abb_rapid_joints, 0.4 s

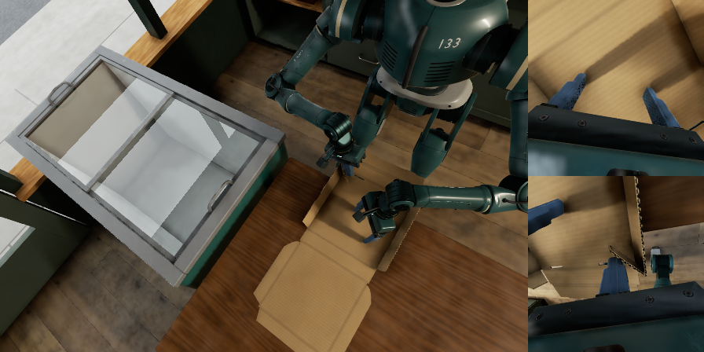R joints 45 31 -63 120 -124 92 74, 358 -43 857, 8 26 -96, 2 -97 -26, 0. L joints 46 29 -58 101 -130 81 11, 485 74 837, 26 -26 -93, -71 -70 0, 90. Torso joints 388. Base. Camera 772 148 1800, -24 -40 -88, -57 80 -20
T_ROB_R: MoveAbsJ [44.6,30.5,-62.6,120.2,-124.0,92.3,74.2], vmax, fine, tool0;
T_ROB_R: g_MoveTo 0.0;
T_ROB_L: MoveAbsJ [46.4,29.5,-58.1,101.1,-129.9,81.2,11.4], vmax, fine, tool0;
T_ROB_L: g_MoveTo 90.4;
Set_torso [388.0];
Set_base [0.0,0.0,0.0];

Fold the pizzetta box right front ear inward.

T_ROB_R: MoveAbsJ [48.4,29.7,-59.9,118.3,-119.8,94.7,73.0], vmax, fine, tool0;
T_ROB_L: MoveAbsJ [45.5,28.9,-59.0,99.8,-131.0,80.2,11.5], vmax, fine, tool0;
Set_torso [387.1];
